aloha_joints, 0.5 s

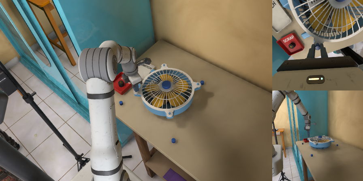R joints -37 32 105 0 43 57, 480 320 123, 0 0 -100, -34 -94 0, 17. Torso joints 521. Camera 20 -334 1095, 36 51 -78, 68 -72 -16
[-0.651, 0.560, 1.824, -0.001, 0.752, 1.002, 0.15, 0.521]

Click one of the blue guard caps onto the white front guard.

[-0.650, 0.585, 1.831, 0.000, 0.721, 1.001, 0.00, 0.521]
